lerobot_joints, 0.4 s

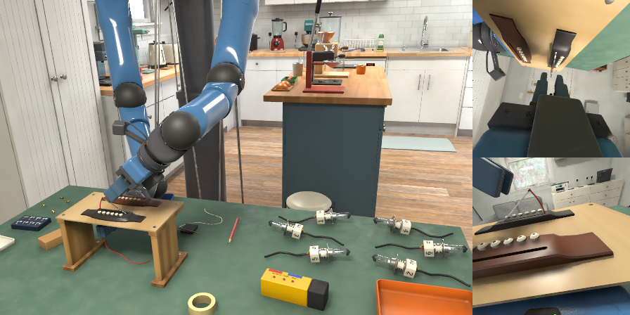R joints -34 16 42 -115 -50 -50, 617 -42 897, 98 -17 -7, -17 -98 0, 0. L joints -4 37 52 49 -91 87, 624 5 997, -9 -75 -65, 99 -12 0, 18. Torso joints 790. Base. Camera 1351 414 1350, -92 -18 -34, -18 98 -3
{"right_j1.pos": -33.8, "right_j2.pos": 15.8, "right_j3.pos": 41.7, "right_j4.pos": -115.4, "right_j5.pos": -49.9, "right_j6.pos": -50.0, "right_grip.pos": 0, "left_j1.pos": -4.3, "left_j2.pos": 37.2, "left_j3.pos": 51.7, "left_j4.pos": 49.1, "left_j5.pos": -91.1, "left_j6.pos": 87.4, "left_grip.pos": 19, "t1.pos": 789.6, "forward.pos": 0.0, "left.pos": 0.0, "turn_left.pos": 0.0}

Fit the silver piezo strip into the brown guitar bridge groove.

{"right_j1.pos": -33.8, "right_j2.pos": 15.7, "right_j3.pos": 41.8, "right_j4.pos": -115.4, "right_j5.pos": -49.9, "right_j6.pos": -50.0, "right_grip.pos": 0, "left_j1.pos": -4.6, "left_j2.pos": 36.2, "left_j3.pos": 51.8, "left_j4.pos": 47.9, "left_j5.pos": -89.0, "left_j6.pos": 88.0, "left_grip.pos": 19, "t1.pos": 789.7, "forward.pos": -0.1, "left.pos": 0.0, "turn_left.pos": 0.0}
